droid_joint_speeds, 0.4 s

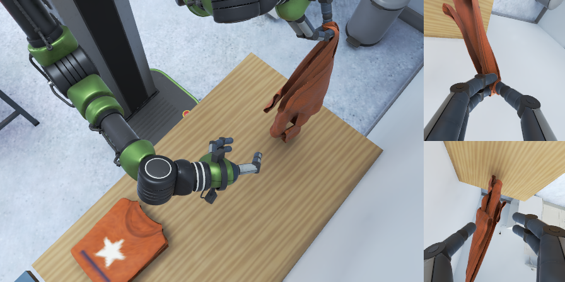R joints 9 17 85 66 -66 161, 634 -106 350, 0 79 -61, -93 -23 -30, 60, tips 0 -39 145, 12 38 147, -12 37 147. L joints -30 33 103 -87 -112 -95, 624 126 571, 55 44 -71, -22 90 39, 0, tips 0 4 145, 12 -4 146, -12 -7 147. Torso joints 816. Base. Camera 749 -345 1102, -23 26 -94, 74 67 1

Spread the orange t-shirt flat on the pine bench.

[0.00, 0.00, 0.00, 0.00, 0.00, 0.00, 0.52, 0.000, 0.000, 0.000, 0.000, 0.000, 0.000, 0.000, 0.000, 0.000, 0.10, 0.21, -0.41, -0.07, -0.07, -0.09, 1.00, 0.000, 0.000, 0.000, 0.000, 0.000, 0.000, 0.000, 0.000, 0.000, 0.000, 0.000, 0.000, 0.000]
